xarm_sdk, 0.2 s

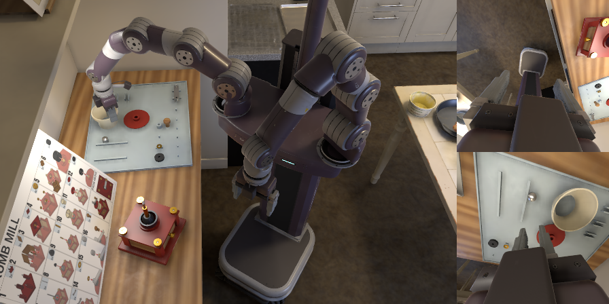R 187 -664 140, 1 0 -100, -45 -90 -1, 26. L 346 56 336, 0 0 -100, 0 -100 0, 94. Base. Camera 883 302 1292, -53 -33 -78, -53 85 0
right.set_servo_cartesian([187.1, -664.4, 139.7, -179.5, -0.6, -26.5])
right.set_gripper_position(235)
left.set_servo_cartesian([345.6, 55.6, 336.3, 179.9, 0.0, 0.0])
left.set_gripper_position(850)
base.move(0.0, 0.0, 0.0)

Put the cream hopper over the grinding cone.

right.set_servo_cartesian([165.0, -695.9, 128.9, -180.4, -0.7, -16.0])
left.set_servo_cartesian([345.4, 55.7, 336.3, 180.0, 0.1, 0.0])
base.move(0.1, -0.1, 0.0)
